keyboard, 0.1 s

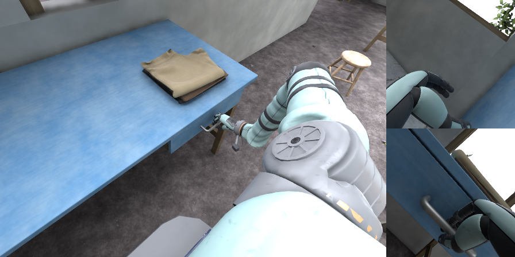R 159 652 503, -37 85 38, -59 -53 61, 3, tips 13 30 104, 19 46 106, 4 44 103. L -521 368 64, -48 71 52, 48 71 -52, 54, tips 13 -6 105, 18 -73 105, 3 -73 105. Base. Head -43 49. Camera 1356, 7 81 59, 100 -9 0

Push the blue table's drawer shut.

R> z30 index -1 3 1 middle 0 2 0 L> x1
